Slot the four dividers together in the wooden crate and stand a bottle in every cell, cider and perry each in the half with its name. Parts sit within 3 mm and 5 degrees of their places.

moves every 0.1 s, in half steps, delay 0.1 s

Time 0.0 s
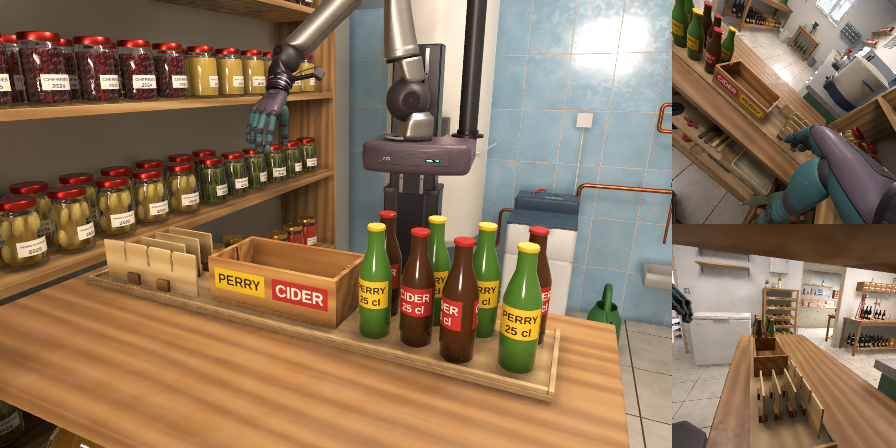C516 R462538552500600500467500405096t515488623i521606624m504606625r487607622l472604602e531426583

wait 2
Ri501500500r500489501l500498501
Ri502500500m501500500r500458494l502476507
Rm502500500r502436467l506446496
Rm502500500r503447447l507438468
Ri501500500r502475452l504460454
hold
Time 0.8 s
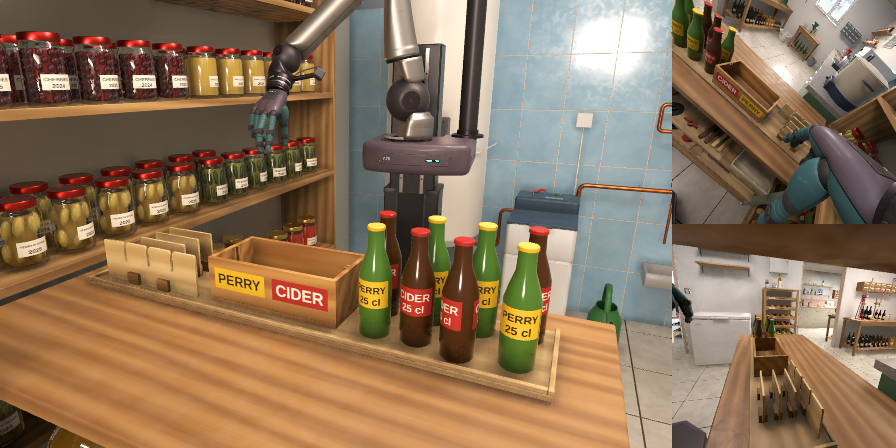C516 R462538552500600500468500405096t515488623i523606624m506606625r490540582l478542588e531426583

Rl501500485
Rt500501500i500499500m500499500r500500498l501500494
R492504489t500512501i500485501m500488500l501500496
R479510471500502500500
R459518446t500514501i500487500m500488500
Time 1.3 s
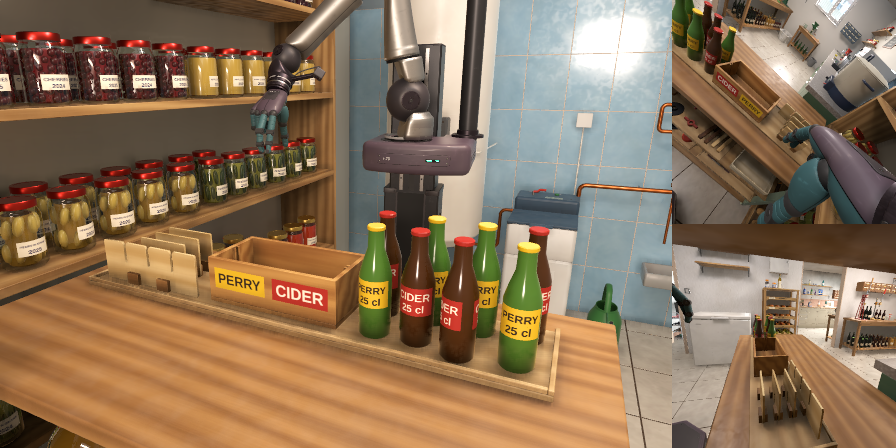C516 R461538551500600500467500405089t515494624i524597626m506600625r490540567l479539560e529427583

R442524426500504500500t500512500i500489500m500488500
R432528411500504500500t500513500i500488500m500488500
R429530403500506500500t500513500i500488500m500488500
R428532402t500505500i500495500m500490500
R428532402498506501500t500503500i500497500m500495500
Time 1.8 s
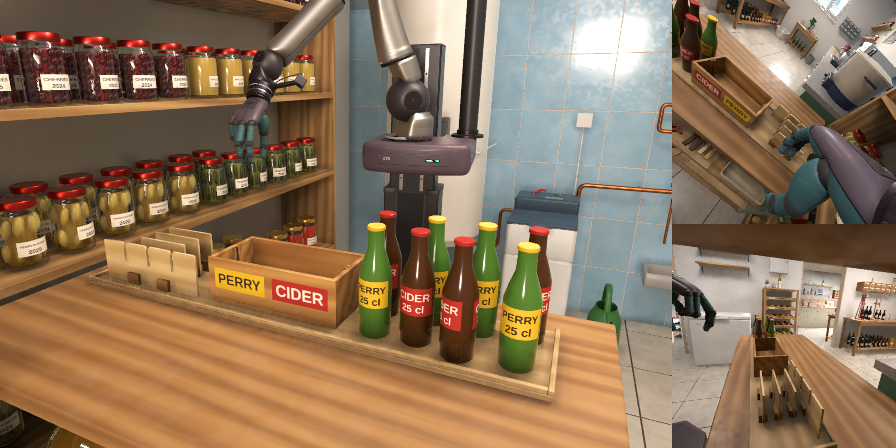C516 R448544534501600500465501406052t515513624i524578625m506582625r490540567l479539560e513432577

R426532403t500503500m500496500
R428530402500506503500
R427530404500506503500i500498500m500497500r500500499
R429530403t501510498i500494499m500494498r500500497l500500498
R427530404498506501500t500501500i500499500m501500500r500501500l501500500
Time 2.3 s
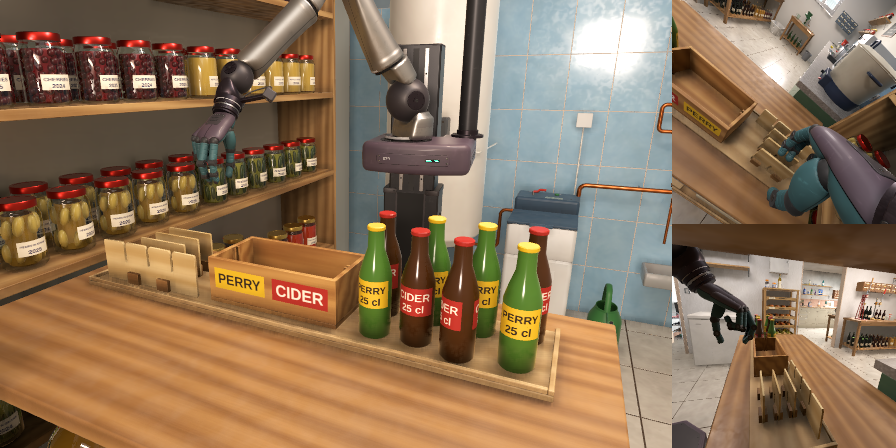C516 R432551512500600500461501408044t515517624i524576625m506576625r490540566l479539560e498443566

R429530403i500501500m500502500l500500501
R427530404498506501500r500500501l500500501
R429530403
R429530406500506503500i500501500
R430532405
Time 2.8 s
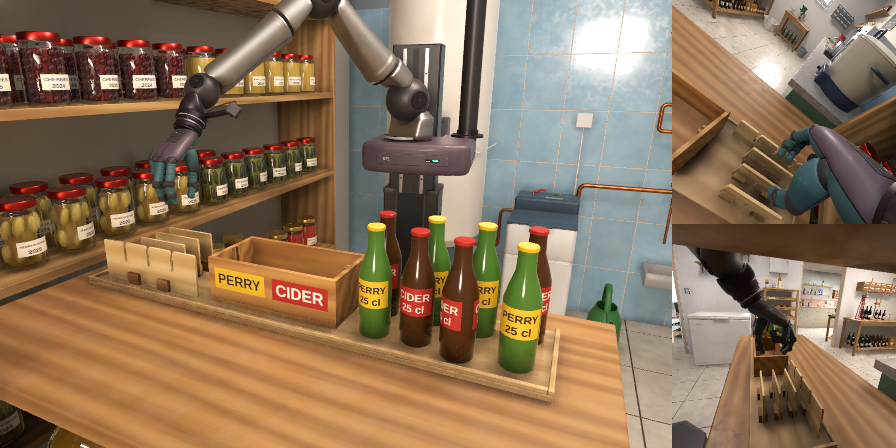C516 R415558491501600500458500409043t515518624i524576625m506577625r490540566l478539560e487458550

R439534418501504502500
R453538437500504500500
R473530462
R488516484
hold
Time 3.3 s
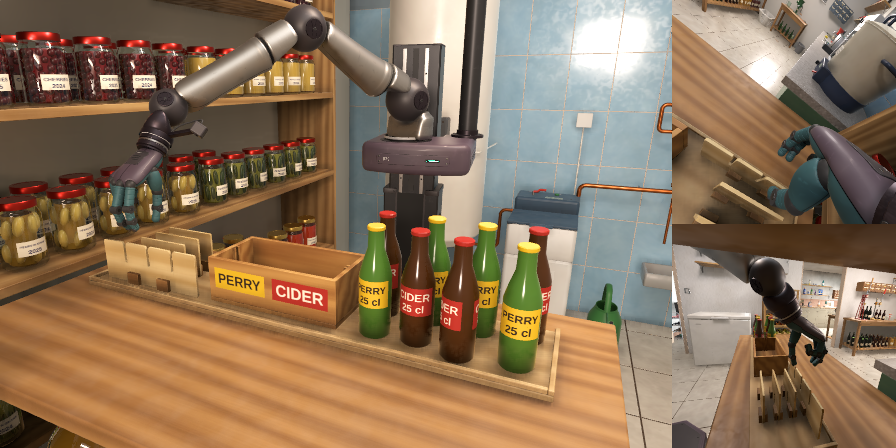C516 R404566476501600501456501410044t515518624i524576625m506577625r490540566l478539560e482474540

R501498502
hold
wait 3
R502496503
hold
hold
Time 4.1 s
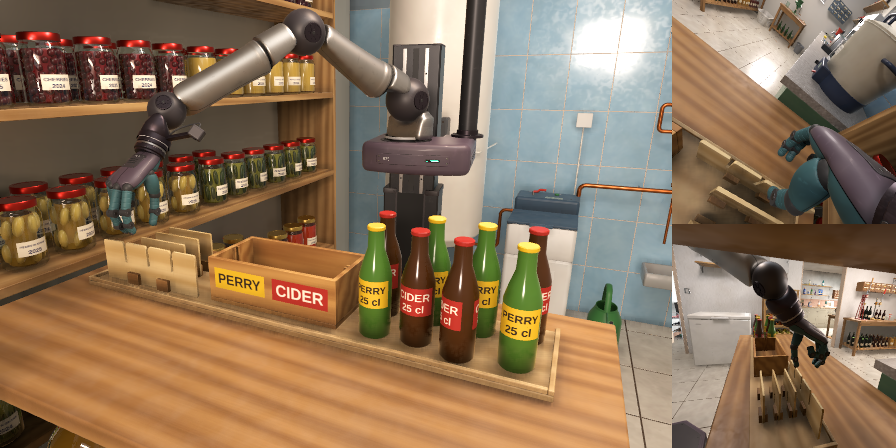C516 R404566476500600500455500410044t515518624i524576625m506577625r490540566l478539560e482474540

hold
R505516504t500505500i500495500m500495500
R509532506
R510546507498500501500t500505500
R509546506t500504500i500495500m500495500e494518495
R506542505t500504500m500495500e494520495
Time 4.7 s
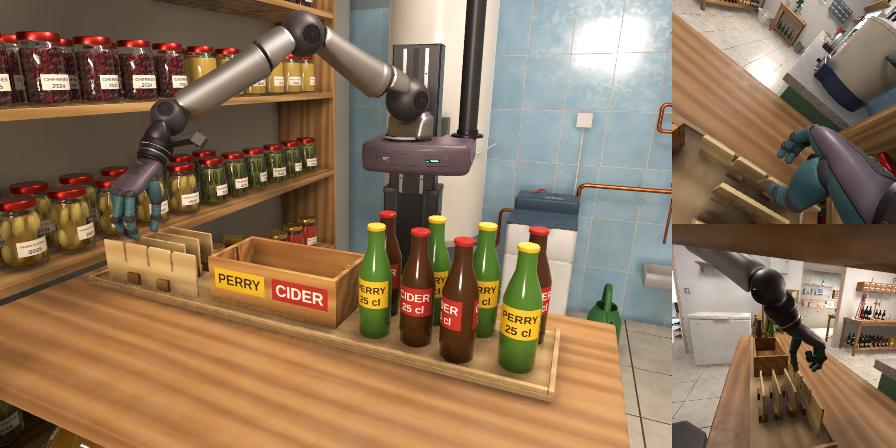C516 R405572477500600500456500410034t515522624i524571625m506572625r490540566l478539560e480476541

R505538504t500504500i500495500e493522493
R504536502t500504500i500495500m500495500e490522497
R501532502t500504500i500495500m500495500e490522497
R501522502t500505500i500495500e494516499
Rt500505500i500495500m500495500e497510500
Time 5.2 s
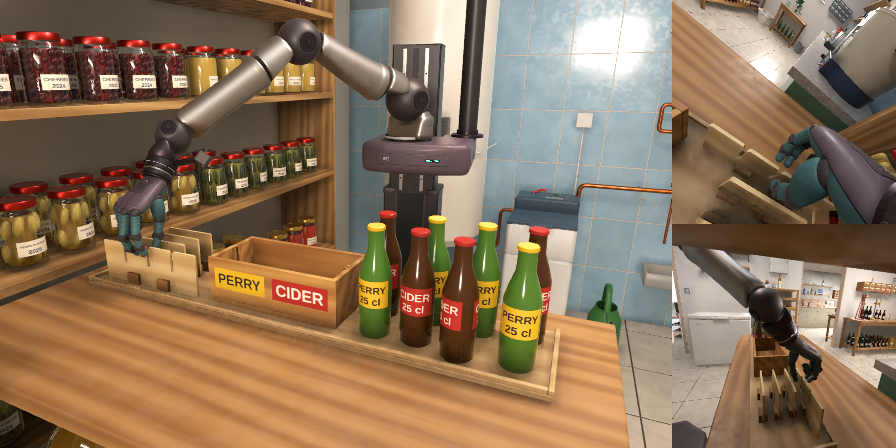C516 R405580477500600500455500410021t515528625i524564625m506564625r490540566l478539560e479480540

Rt500505500i500495500m500495500
Rt500505500i500495500
Rt500505500i500495500m500495500
R503498500t499505500i500495500m500495500
Rt499505500i500495500m500495500
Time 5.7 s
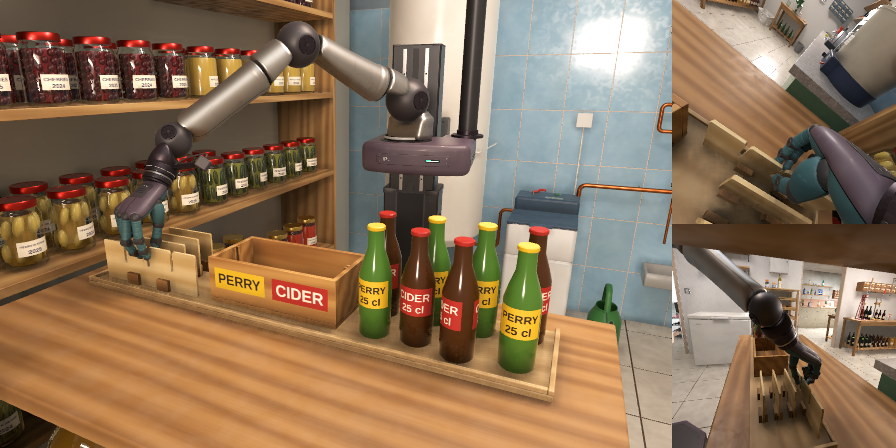C516 R405581477500600500455500410007t516535625i524557626m506557625r490540566l478539560e478480540

Rt500505500i500494500m500495500
Rt500502499i500499499m500500499
Rt501508497i499497498m500498498r500500499l501500499
Rt502514495i498495497m500496497r500500497l501500497
Rt502517494i498492497m500493497
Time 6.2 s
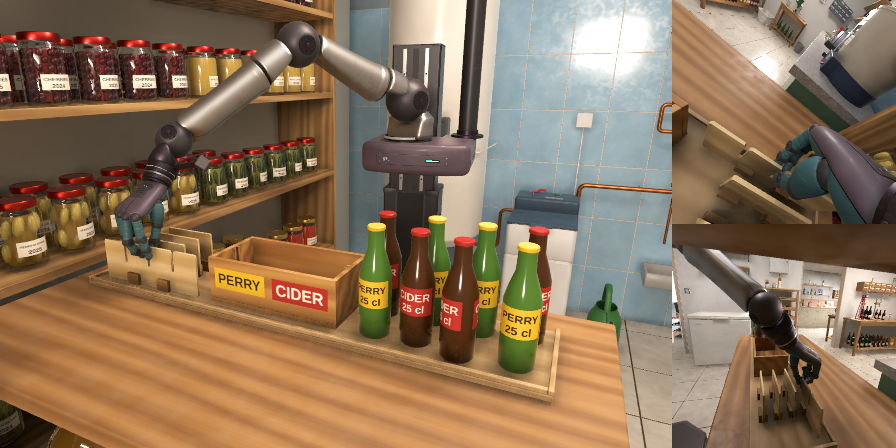C516 R405581477500600500455500410001t515539624i524554625m506555625r490540565l479539559e478480540

Rt502515494r500500497
Ri498491497r500500497l501500497
Rm499493497
Rr500500497
Rr500501497l500500498
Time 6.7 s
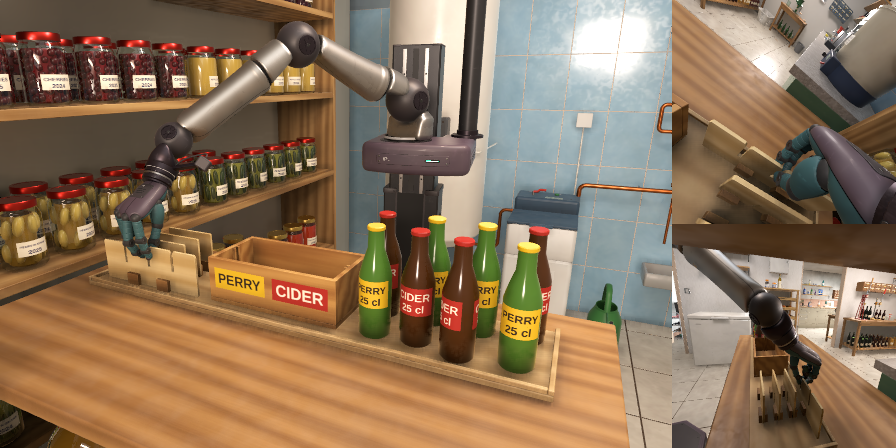C516 R405581477500600499455500410000t515539624i524553626m506554625r490540561l479539555e478480540

hold
hold
R501472502r500501498l500501498
R501444502
R503406500
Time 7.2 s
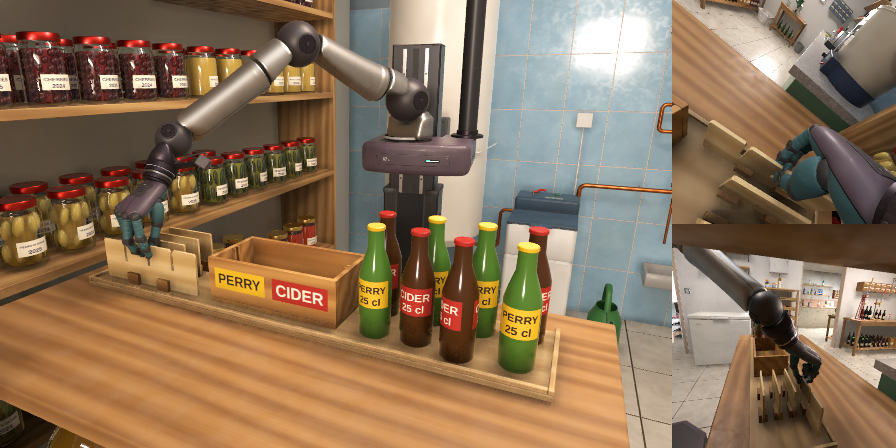C516 R405577477500600499456499410000t515539624i524553626m506554625r490541557l479540552e479478540

R506386501r499501499l500501499
R510372500
R520376498
R553404492r500502499l500501500
R589442484
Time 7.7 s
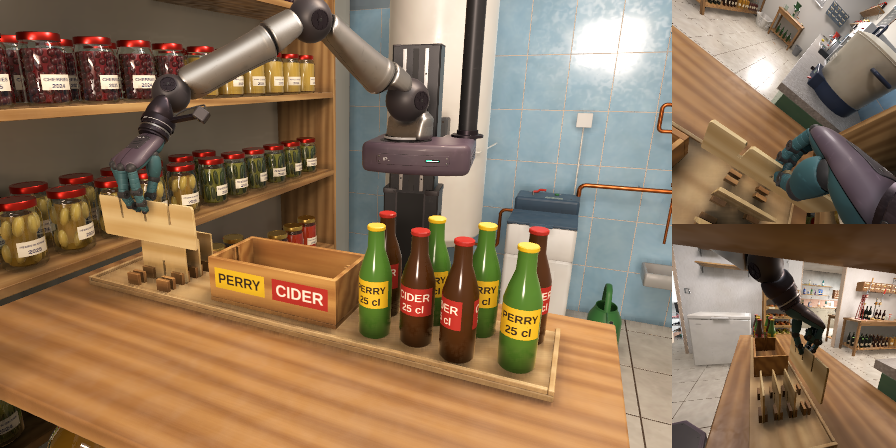C516 R408553476500600499455499411000t515539624i524553626m506554625r490542556l478541551e488464542

R618474476
R628492473
R630498472
R631502474
R629502475
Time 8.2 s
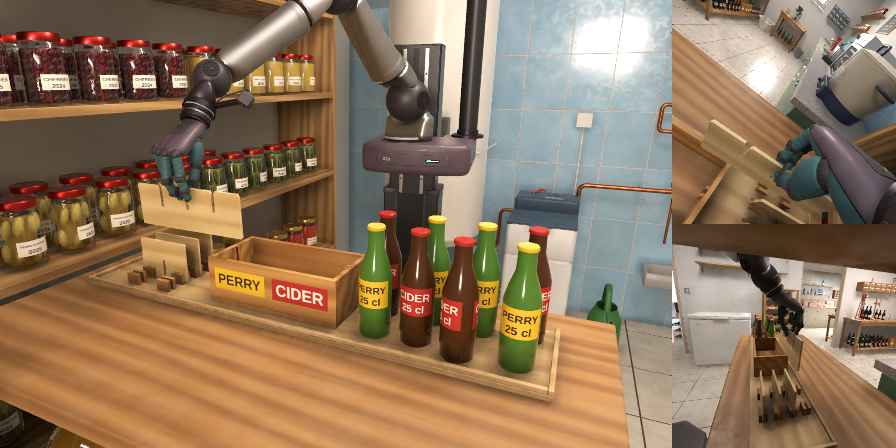C516 R434550470500600499455499411000t515539624i524553626m506554625r490543556l478542551e502450542

R631502474e572462488
R631500474e576466486
R631500474e576470486
R628502476e572474488
R622506475e568480489
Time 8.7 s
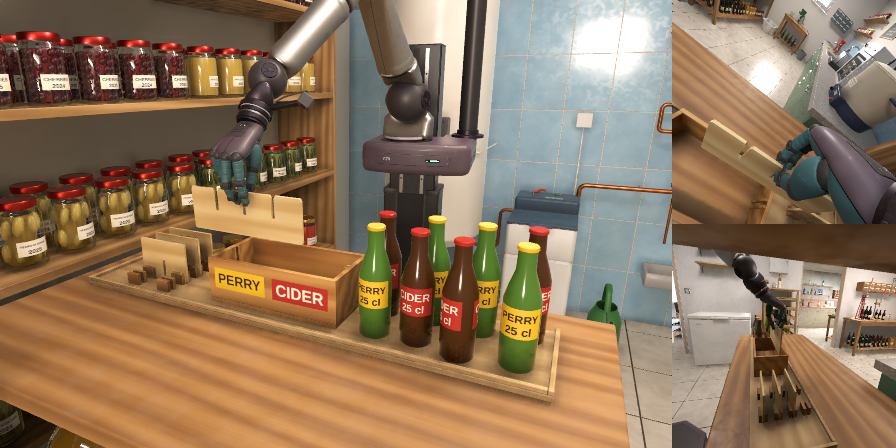C516 R462551464500600499455499410000t515539624i524553626m506554625r490543556l478542551e518442540

R599518481e548492485
R571528486e526502484
R540524494502500499500e508506487
R516514498
R504502502
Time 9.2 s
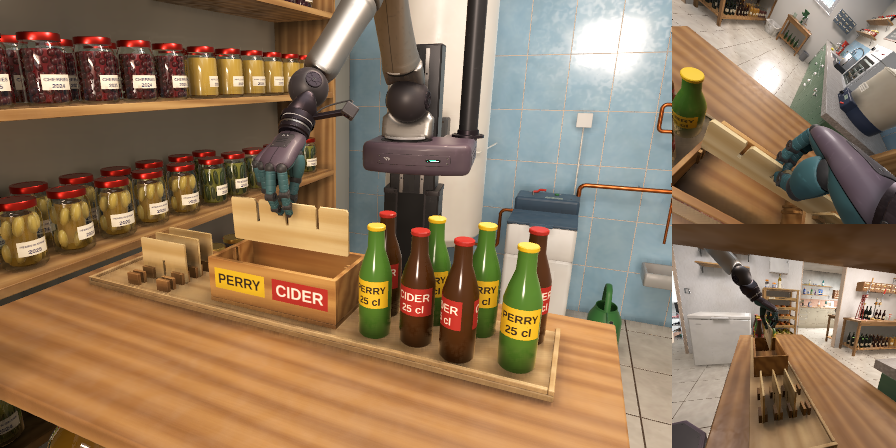C516 R477555461500600500455500410000t515539624i524553626m506554625r490543556l478542551e524442537

hold
hold
R498508504494500502500
R496512505488500504500
R496516508488500504500
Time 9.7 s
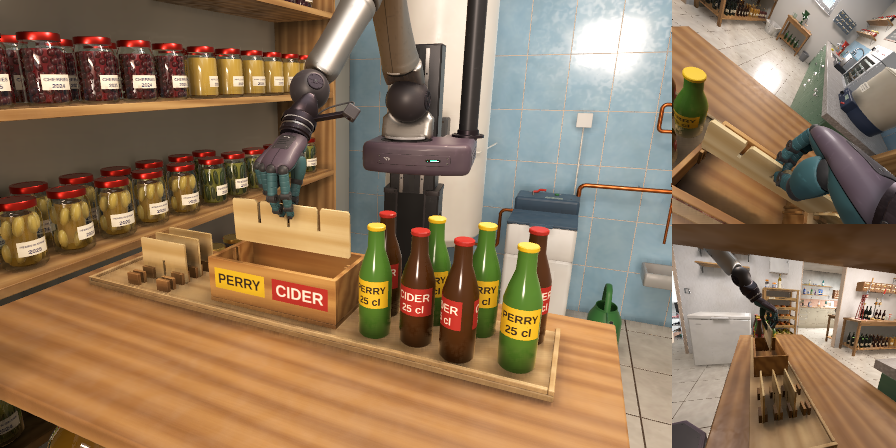C516 R477557461499600497456497410000t515539624i524553626m506554625r490543556l478542551e520442540

R496512505491500504500
R500508503
hold
hold
hold
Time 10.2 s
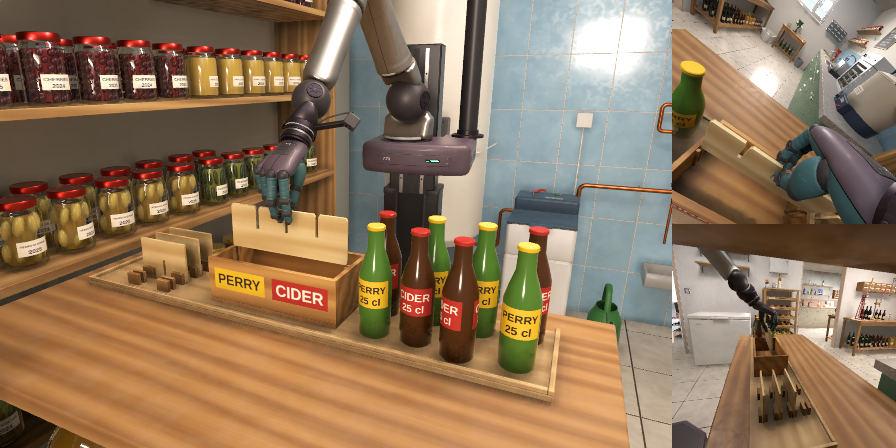C516 R477558461497600494456493411000t515539624i524553626m506554625r490543556l478542551e513443543

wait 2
R500500503
R500504503
R500506503
R500508503
R501510502
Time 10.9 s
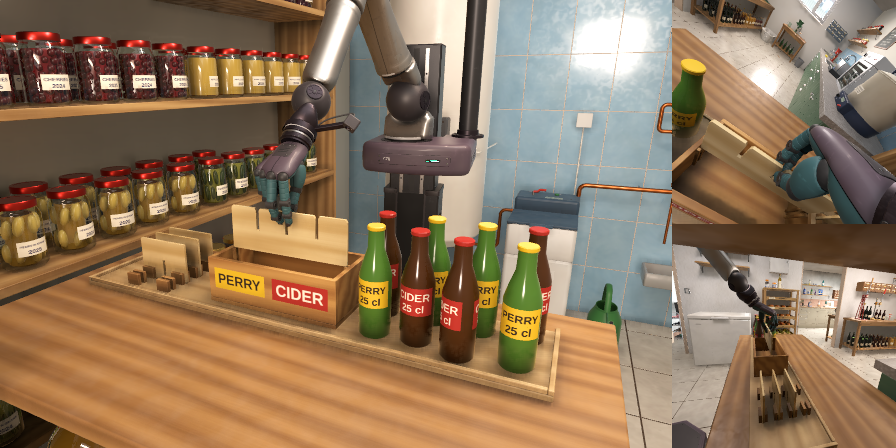C516 R476560461497600494456493411000t515539624i524553626m506554625r490543556l478542551e511443543

R501512502
R501514502
R500514503502500499500
R500512503
Rt502514495i498491496
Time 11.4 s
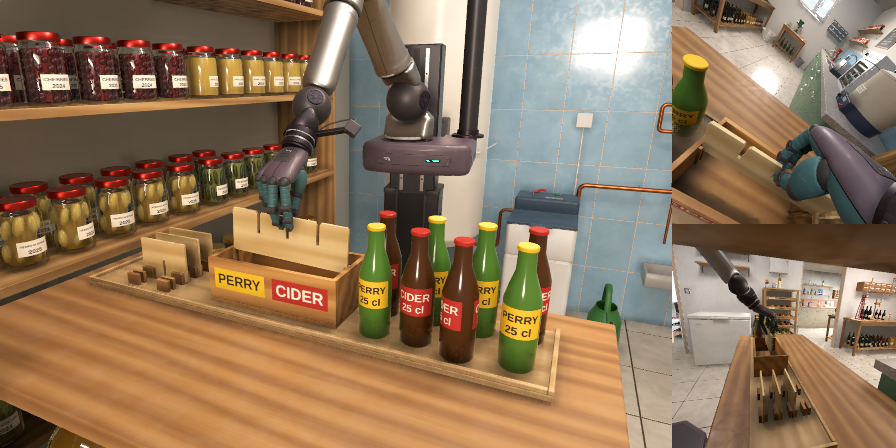C516 R477562461498600494456494410000t515539624i524553626m506554625r490543556l478542551e510445543

hold
hold
R498508504
R498516504
R498528504
R498536504
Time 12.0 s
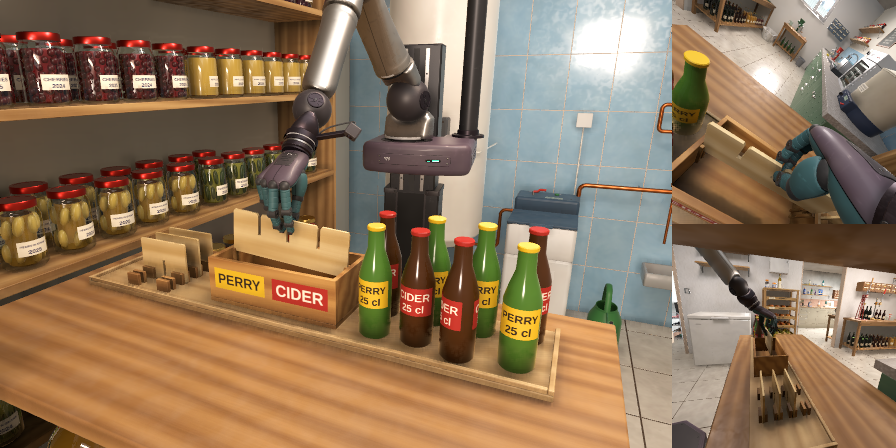C516 R477564461498600494456494411000t516539624i524553625m506554625r490543556l478542551e507446542

R498542504
R498544504
R500546503
R500546503
R500544503
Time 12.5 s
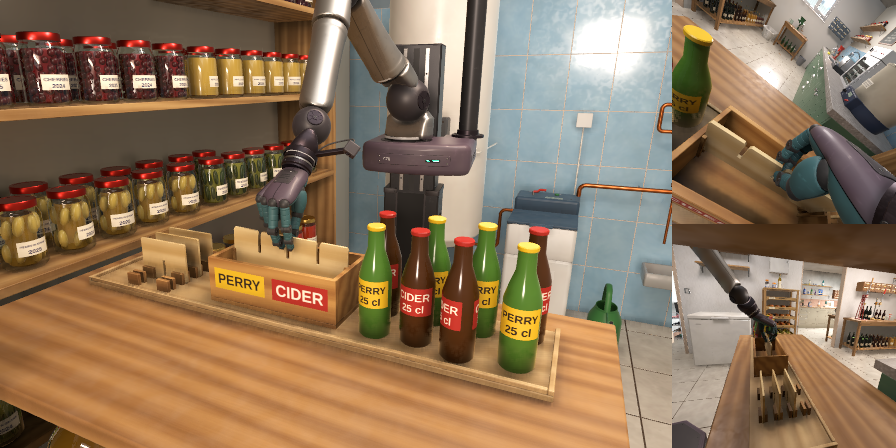C516 R477573461498600494456494411000t515539624i524553625m506554625r490543556l478542551e499452542

R500540503
R500534503
R500528503
hold
R500510503
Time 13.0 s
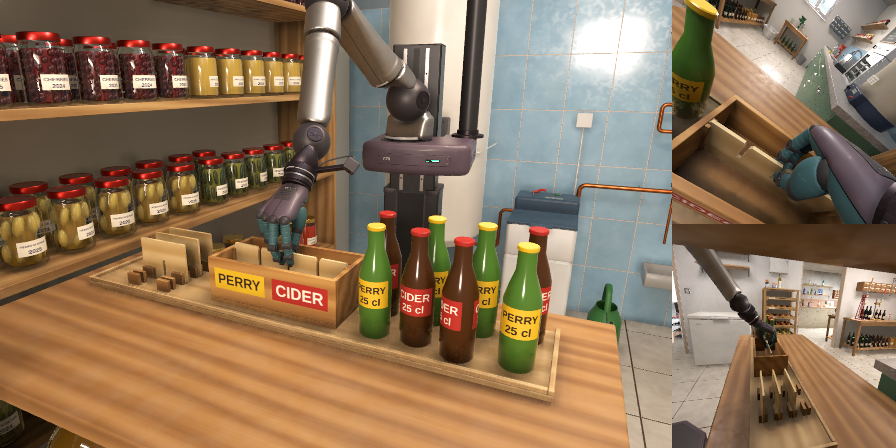C516 R476579461498600494456494411000t515539624i524553625m506554625r490543556l478542551e494458541

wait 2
Rt501507498i499495498m500497498
R502498503t500501500i500500501m500499500
R502474503t500498500i500502500m500502500
R498448504t500496500i500504500m500504500
R474428511t500490500i500513500m500511500r500499502l500499501
